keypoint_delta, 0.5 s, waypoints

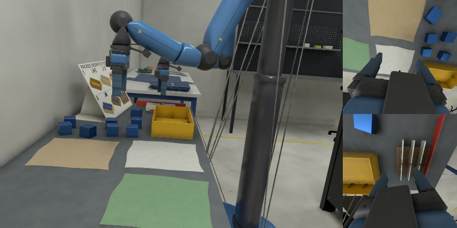R -34 266 1534, 0 100 0, -24 0 97, 72. L -166 173 960, 0 100 0, 0 0 100, 94. Base. Camera 1193, 2 25 97, 100 -7 0

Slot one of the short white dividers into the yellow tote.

R499556508480499541522500458 L500500500 B500500500
